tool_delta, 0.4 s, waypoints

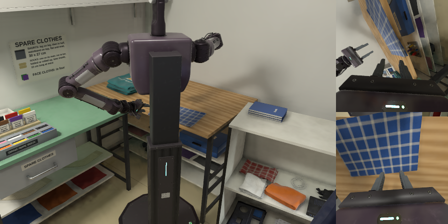R 60 736 1831, 8 99 8, -83 2 56, 42. L -133 782 1677, 58 37 73, -60 80 7, 39. Base. Camera 1661, 1 43 90, 100 -2 0

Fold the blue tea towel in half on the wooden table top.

R477560542502508500500 L515537527525487457500 B500500500
